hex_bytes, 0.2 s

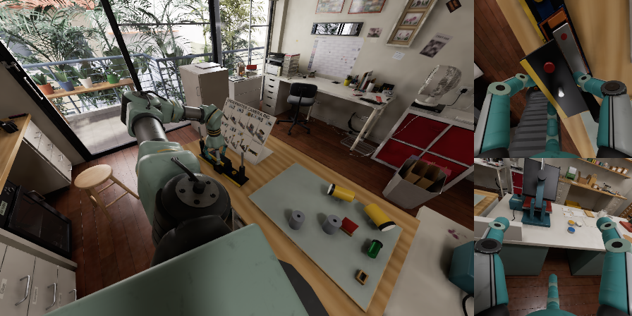R 447 391 -482, 83 29 47, 41 25 -88, 142, tips 0 -82 147, 71 41 147, -71 41 147. L -106 545 617, -1 100 0, 69 1 73, 59, tips 0 43 147, 29 -18 145, -29 -19 146. Base. Head 66 41. Camera 671, 0 66 75, 100 0 0

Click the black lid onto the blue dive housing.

8008008008008008000008008008008008008008008008008BF8F583E8007FA7E6B0A8008008008107FA80D7F380580B800800800800800
